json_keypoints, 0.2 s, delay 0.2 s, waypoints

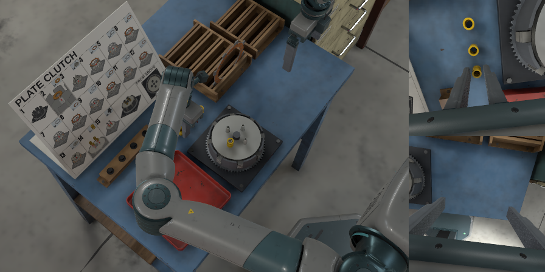R 511 -245 979, 0 0 -100, 0 -100 0, 128. L 672 87 802, 0 0 -100, -100 -1 0, 27. Camera 191 574 2140, 28 -34 -90, -77 -63 0
{"right": {"points": [511.3, -244.6, 1098.7, 511.1, -170.6, 978.7, 511.0, -318.6, 978.7]}, "left": {"points": [672.6, 86.8, 922.5, 648.6, 87.2, 802.6, 695.8, 87.6, 802.4]}}

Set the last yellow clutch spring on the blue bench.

{"right": {"points": [511.1, -244.3, 1098.6, 511.0, -170.4, 978.5, 510.9, -318.4, 978.6]}, "left": {"points": [672.4, 87.3, 952.5, 648.6, 87.1, 832.5, 695.8, 87.8, 832.5]}}
